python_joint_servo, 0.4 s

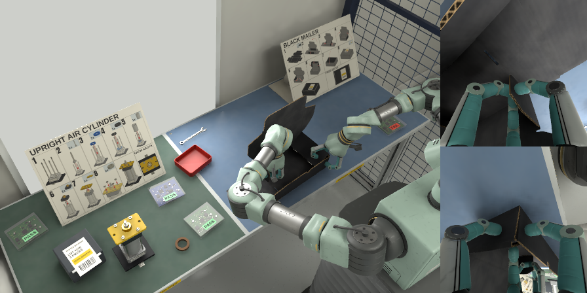R joints 92 37 -109 117 -134 68 127, 498 -102 53, 31 23 -92, -55 84 2, 42, tips 0 -30 133, 25 14 132, -24 14 132. L joints 74 26 -81 91 -145 109 117, 549 115 31, 11 0 -99, 2 100 1, 1, tips 0 10 132, 4 -5 132, -6 -5 132. Torso joints 331. Base. Camera -206 805 1318, 56 -35 -75, -52 -86 2
right.servo_j([1.610, 0.641, -1.907, 2.041, -2.337, 1.193, 2.216])
right.gripper.move(0.042)
right.move_thumb(0.000, -0.030, 0.133)
right.move_index(0.025, 0.014, 0.132)
right.move_middle(-0.024, 0.014, 0.132)
left.servo_j([1.287, 0.455, -1.406, 1.586, -2.535, 1.900, 2.040])
left.gripper.move(0.001)
left.move_thumb(0.000, 0.010, 0.132)
left.move_index(0.004, -0.005, 0.132)
left.move_middle(-0.006, -0.005, 0.132)
torso.move(0.331)
base.move(0.000, 0.000, 0.000)

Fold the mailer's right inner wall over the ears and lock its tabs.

right.servo_j([1.619, 0.590, -1.948, 2.019, -2.373, 1.251, 2.218])
right.gripper.move(0.027)
right.move_thumb(0.000, -0.021, 0.129)
right.move_index(0.016, 0.008, 0.128)
right.move_middle(-0.016, 0.009, 0.129)
left.servo_j([1.280, 0.452, -1.408, 1.579, -2.534, 1.894, 2.036])
left.gripper.move(0.000)
left.move_thumb(0.000, -0.002, 0.124)
left.move_index(-0.009, 0.005, 0.119)
left.move_middle(0.008, 0.004, 0.120)
